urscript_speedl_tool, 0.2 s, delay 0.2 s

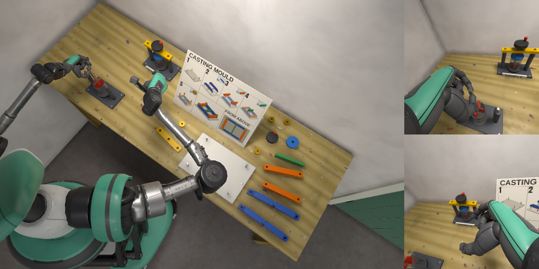R -227 1036 600, -55 70 46, 63 0 77, 42, tips 15 7 124, 15 86 126, 6 43 74, -10 41 66, -22 39 60. L -490 1076 665, 45 89 4, -2 5 -100, 0, tips 18 -35 107, 19 -55 108, 6 -45 63, -10 -43 56, -22 -42 51. Base. Camera 1282, 0 95 33, 100 0 0

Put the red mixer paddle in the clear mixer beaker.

speedl(in_tool([0.000, 0.000, 0.000, 0.00, 0.00, 0.00]), a=5) # right
rq_move(142) # right
set_thumb([0.000, 0.000, 0.000]) # right
set_index([0.000, 0.000, 0.000]) # right
set_middle([0.000, 0.000, 0.000]) # right
set_ring([0.000, 0.000, 0.000]) # right
set_little([0.000, 0.000, 0.000]) # right
speedl(in_tool([-0.031, 0.003, 0.068, 0.00, 0.00, 0.00]), a=5) # left
rq_move(255) # left
set_thumb([0.000, 0.000, 0.000]) # left
set_index([0.000, 0.000, 0.000]) # left
set_middle([0.000, 0.000, 0.000]) # left
set_ring([0.000, 0.000, 0.000]) # left
set_little([0.000, 0.000, 0.000]) # left
set_base([0.000, 0.000, 0.00])
